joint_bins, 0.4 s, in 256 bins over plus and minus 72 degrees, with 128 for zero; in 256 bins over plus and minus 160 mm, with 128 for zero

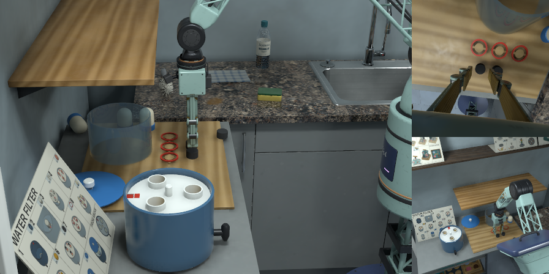R joints 1 42 106 0 33 -1, 784 -10 77, -1 0 -100, 0 -100 0, 54. Torso joints 216. Camera 837 1749 946, -5 -89 -45, -100 5 0

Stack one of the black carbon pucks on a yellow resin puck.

128 130 129 128 125 128 78 128
